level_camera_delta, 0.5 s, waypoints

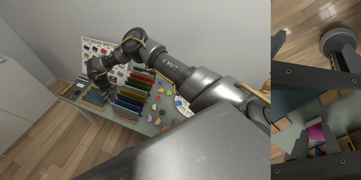R -161 606 363, 14 98 -11, 63 0 78, 29. L -569 330 109, 0 100 0, 91 0 42, 110. Base. Head -25 53. Camera 639, 0 80 60, 100 0 0

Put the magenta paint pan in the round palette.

R516323500500514500497 L500500500 B500500500
